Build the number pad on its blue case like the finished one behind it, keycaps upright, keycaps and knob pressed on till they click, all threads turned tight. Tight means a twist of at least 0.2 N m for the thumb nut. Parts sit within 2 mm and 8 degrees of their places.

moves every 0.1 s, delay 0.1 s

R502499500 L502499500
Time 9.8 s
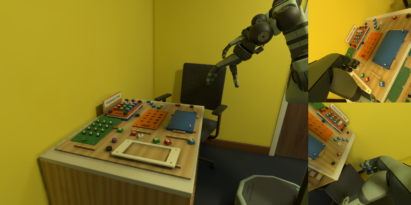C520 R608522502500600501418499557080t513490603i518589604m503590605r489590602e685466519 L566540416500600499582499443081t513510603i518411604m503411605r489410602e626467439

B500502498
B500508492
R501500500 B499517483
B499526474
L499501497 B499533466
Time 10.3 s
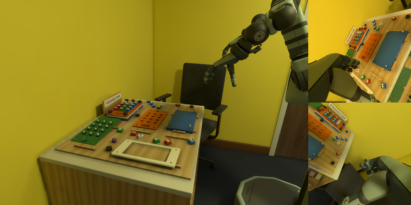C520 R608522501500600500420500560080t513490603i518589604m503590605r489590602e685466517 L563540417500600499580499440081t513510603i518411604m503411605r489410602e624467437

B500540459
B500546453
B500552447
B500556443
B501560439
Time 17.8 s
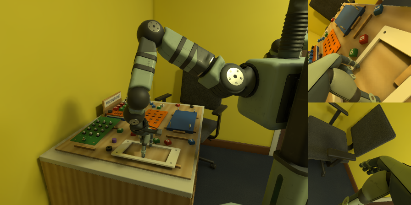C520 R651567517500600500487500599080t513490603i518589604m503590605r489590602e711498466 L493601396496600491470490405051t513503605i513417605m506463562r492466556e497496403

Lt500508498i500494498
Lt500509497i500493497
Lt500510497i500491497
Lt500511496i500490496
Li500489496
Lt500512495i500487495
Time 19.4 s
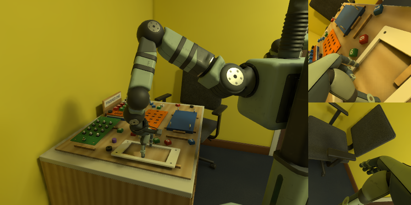C520 R651567517500600500487500599080t513490603i518589604m503590605r489590602e711498466 L493601396497600491470490405052t512504604i513415604m506463562r492466556e497496402

Lt498517494i500480490
Lt502519494i500481491
Lt502520493i500482491
Lt498521492i500483491
Lt501522491i500482490
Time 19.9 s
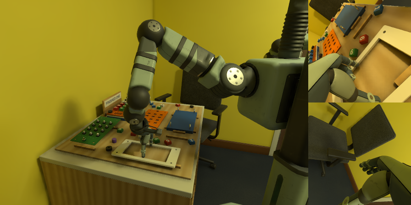C520 R651567517500600500487500599080t513490603i518589604m503590605r489590602e711498466 L493601396496600491470490405051t514503604i513414605m506463562r492466556e497496403

Lt498521491
Lt501522491i500480490
Lt496522491i500480489
Lt501523491i500479489
hold
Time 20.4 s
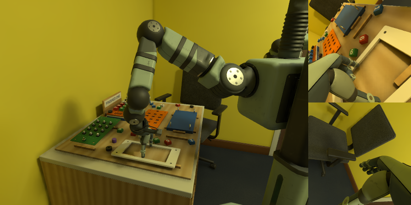C520 R651567517500600500487500599080t513490603i518589604m503590605r489590602e711498466 L493601396496600491470490405052t512503604i513415605m506463562r492466556e497496403

Lt501524489i500478488
Lt499524489
Lt498525488i500477487
Lt500526488i500476487
Lt498527487i500476486
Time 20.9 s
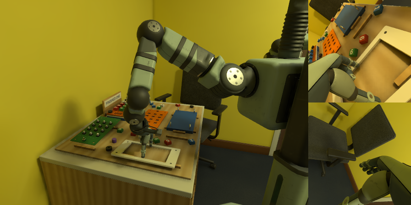C520 R651567517500600500487500599080t513490603i518589604m503590605r489590602e711498466 L493601396497600491470490405052t513504605i513416605m506463562r492466556e497496403

Lt499528487i500475486
Lt501528486i500474486
Lt501530485i500474485
Lt501531484i501473485
Li500473484
Li500472484
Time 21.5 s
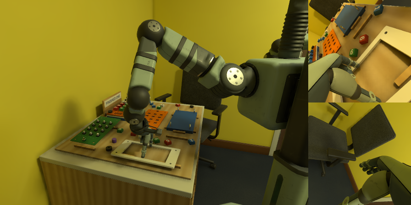C520 R651567517500600500487500599080t513490603i518589604m503590605r489590602e711498466 L493601396496600491470490405052t513505605i513416606m506463562r492466556e497496403

Li500472484
Li500471483
Li500470483
Lt500530483i500470482
hold
Lt500531483i500469481
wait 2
Li500469481
Li500468481
hold
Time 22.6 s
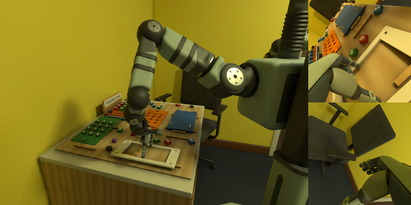C520 R651567517500600500487500599080t513490603i518589604m503590605r489590602e711498466 L493601396496600491470490405052t513505605i513416605m506463562r492466556e497496402

Li501468480
Lt500532482i501468480
Lt500533482i501468480
Li500468480
L501499499t499532482i500467479
L501496499i500467479
L502490501500501500500t499532483i500467479
L506477506500503500500t500532483i500467479
L512470516500507500500t500531483i500467479
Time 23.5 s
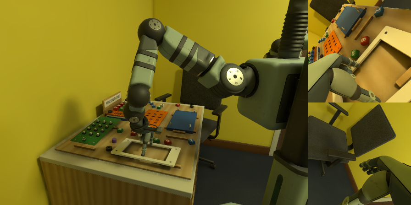C520 R651567517500600500487500599080t513490603i518589604m503590605r489590602e711498466 L494598396497600491469490406052t512504605i513416605m506463562r492466556e498495403

L523476532501515500500t501532484i501468480
L531486545502524500500t501532484
L534493549502530499500
L534496548501533498500t500532484i500469480e529496547
L532497545501533498500i500470480
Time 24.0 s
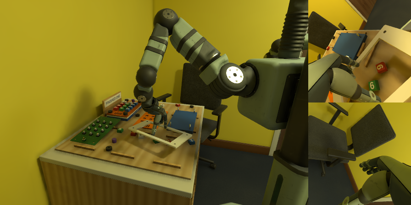C520 R651567517500600500487500599080t513490603i518589604m503590605r489590602e711497466 L507589417495600495434492425051t514503605i513414605m506463562r492466556e511485422

L531497544502533498500
L530497543502534498500
L530496542501533498500
L531496544501533498500i500470481
L532496546501533498500i500470481
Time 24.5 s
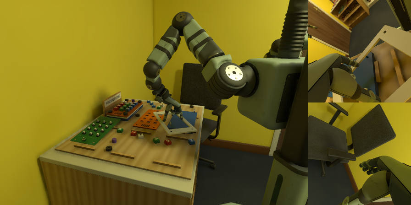C520 R651567517500600500487500599080t513490603i518589604m503590605r489590602e711497466 L524588442497600499402497479051t513503605i513414605m506463562r492466556e529485442

L534497549500531498500i500470481
L533499547500527498500
L527506538501520499500
L519510527501513499500i500471481
L509506513
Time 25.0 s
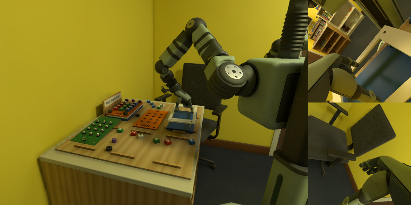C520 R651567518500600500487500599080t513490603i518589604m503590605r489590602e711497466 L540590466499600500404500528051t513503605i513414605m506463562r492466556e544489453

L502501503
Lt501532484i500471482
Li500471482
L500499499500500500500i500471482
Li500471482
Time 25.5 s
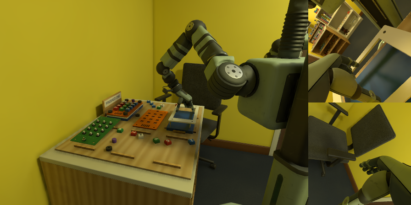C520 R651567517500600500487500599080t513490603i518589604m503590605r489590602e711497466 L541591468500600500405500530051t514503605i513414605m506463562r492466556e545491455

hold
hold
Li500472482
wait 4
L499500498t499532484i500472483
L497500499501500500500
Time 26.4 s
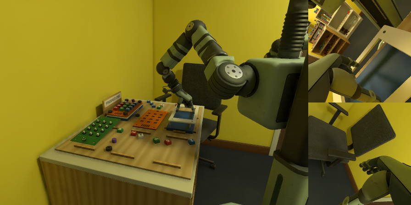C520 R651567517500600500487500599080t513490603i518589604m503590605r489590602e711497466 L541591468500600500405500530051t514503605i513414605m506463562r492466556e545491455

L495501499
L495502499501501500500i501472483
L497503499i501472483
L499504499i500473483
L500504499i500473483e501506504
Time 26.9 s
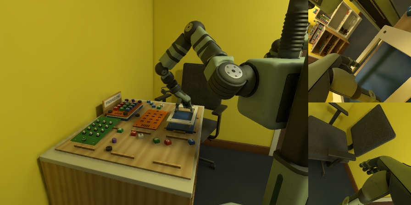C520 R651567517500600500487500599080t513490603i518589604m503590605r489590602e711497466 L539592468500600501405500531051t513503605i513414605m506463562r492466556e544492455

L500505499t500531485
L500505499
L500505499i500473484
L500505499
L500505499
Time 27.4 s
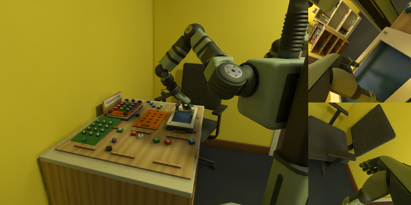C520 R651567517500600500487500599080t513490603i518589604m503590605r489590602e711497466 L539595468500600501405500531051t514503605i513414605m506463562r492466556e544494457

L500505499
L500505499
L500505499t500531485i501473484
L500505499i501473484
L500505499i501473484
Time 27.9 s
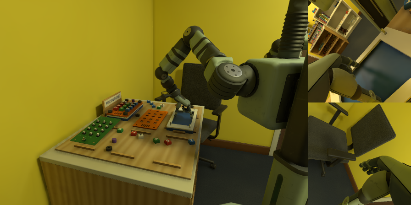C520 R651567517500600500487500599080t513490603i518589604m503590605r489590602e711497466 L539598468500600501405500531051t514503605i513415605m506463562r492466556e543497458

L500504499
Li500474484
L500499499
hold
L500500499
Lt499531485
hold
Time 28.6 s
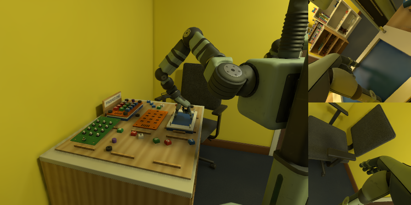C520 R651567517500600500487500599080t513490603i518589604m503590605r489590602e711497466 L539599468500600501405500531052t514503605i513415605m506463562r492466556e543498459

hold
L500500499500499500500t499522491i500481491
Lt499504498i500500499
Lt499499499i499504500
Lt500497500i500504500
Lt500494500i500502499
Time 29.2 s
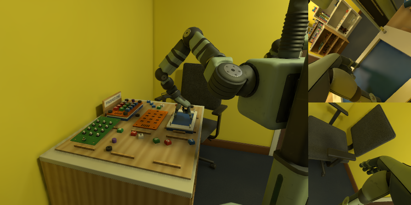C520 R651567517500600500487500599080t513490603i518589604m503590605r489590602e711497466 L539599468500600501405500530051t513504604i513417606m506463562r492466556e543498458

Lt500494500i500498499
hold
Lt500497500i500498499m500500499r500500499
L500499499t500499500i500493498m499500500r501500500
L500498499i500496498r500500501
L500494498i500497498m500500501r500500501
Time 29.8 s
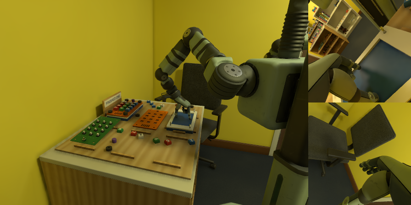C520 R651567517500600500487500599080t513490603i518589604m503590605r489590602e711497466 L539599468500600501405500530042t513497604i513422607m505463562r492466555e543498458

L500491498i500498499
L500488499500501500500i500497498
L500487499i500497498
L499491499i500494499
Lt500496500i500497499m500500498r500500498
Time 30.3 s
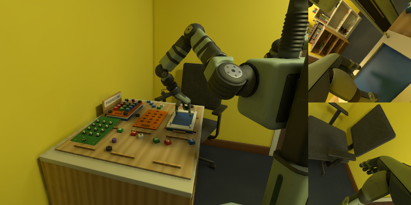C520 R651567517500600500487500599080t513490603i518589604m503590605r489590602e711497466 L539594468500600501405500531041t513497604i513423607m505463563r492466556e544494457

Lt500501500i500494498m499500500r500500499
Lt500501500i500499499m500500501
Li500498499m500500501r500500501
Li500498499
Li500497498
Li500497498
Li500495499
Lt500496500i500497499m500500498r500500499
Lm500500497r500500498
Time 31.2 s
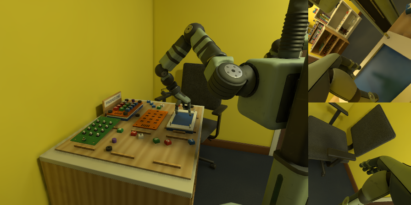C520 R651567517500600500487500599080t513490603i518589604m503590605r489590602e711497466 L539594468500600501405500531041t513497604i513422607m505463563r492466556e544494456

Lt500496500r500500497
Lt500503500i500497499m500500502r500500501
L500497499t500506500i500500499
L500488498t500505500i500503499m500500502
L493484497500498500500t500501500i499500500
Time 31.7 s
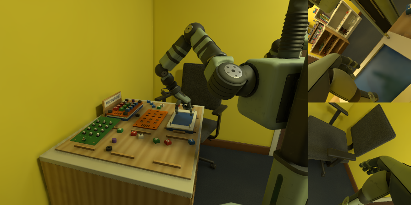C520 R651567517500600500487500599080t513490603i518589604m503590605r489590602e711497466 L539593468500600501405500531043t513497605i513420605m505464562r492466555e544493456

L478490494500494500500t500501500i500501500
L461497491500489499500i500502500
L447500488500484499500
L440501486500480499500i500501500
L439500486500476499500
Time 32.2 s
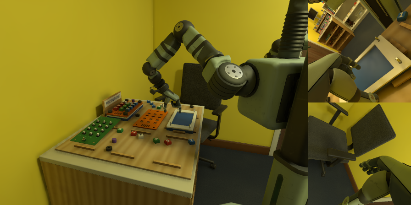C520 R651567517499600500487500599080t513490603i518589604m503590605r489590602e711497466 L521589464501600501401501512043t513499605i513423605m505463563r492466556e531492450

L439499486500473499500
L439500485500471499500
L439500485500470499500
L439500486500469499500
L440499487500469499500
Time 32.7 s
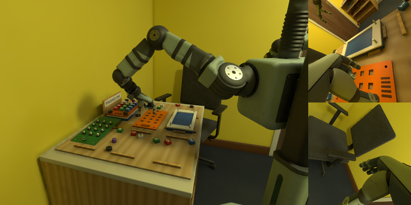C520 R651567517500600500487500599080t513490603i518589604m503590605r489590602e711498466 L487589456503600502408503460043t513499605i513423605m505463563r492466556e504498428

L440499486501469499500
L441500486501470499500
L441500486501471500500
L441499487501473500500
L442499489501477500500
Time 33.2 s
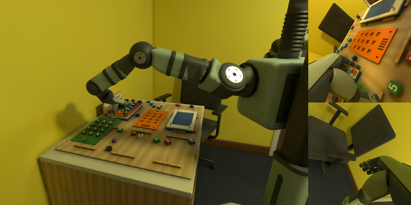C520 R651567517500600500487500599080t513490603i518589604m503590605r489590602e711498466 L454590449503600504444505417043t513499605i513423605m505463563r492466556e490512403

L447499489500481500500
L461499490500487501500
L474498493500492501500
L479497496500494501500
L485498496501496501500
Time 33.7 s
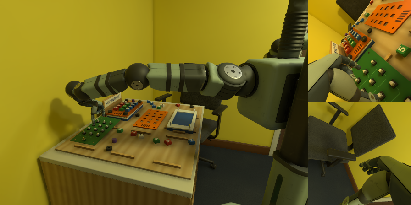C520 R651567517500600500487500599080t513490603i518589604m503590605r489590602e711498466 L432589444503600506468506405043t513499605i513423605m505463563r492466556e487529396

hold
L500499499
hold
hold
hold
L504507501499500500500t500499500i500501500
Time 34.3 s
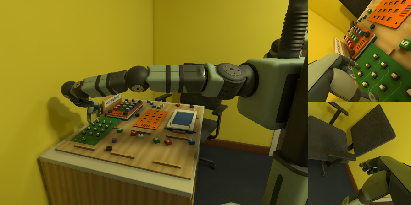C520 R651567517500600500487500599080t513490603i518589604m503590605r489590602e711498466 L429590443502600506470507405043t513499605i513423605m505463563r492466556e487532398

L506514501t500498500i500502500
L506516500t500493500i500507500m500500499r500500499
L504515499t500498500i500502500m500500499r499500500
L503514499499501500500t500496500i500504500r500500499
L502511499t500501500i500498500m500500501r500500501
